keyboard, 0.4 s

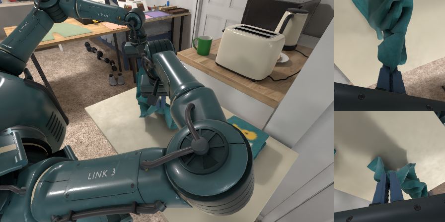R -11 370 445, 1 97 25, -100 2 -3, 5. L -96 369 678, 5 100 5, -100 5 1, 3. Base. Camera 553, 2 67 74, 100 -3 0

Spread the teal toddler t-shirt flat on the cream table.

R> d5 r45 s7 k3 q3 x2 L> a32 r46 s8 k1 q4 j2 x1
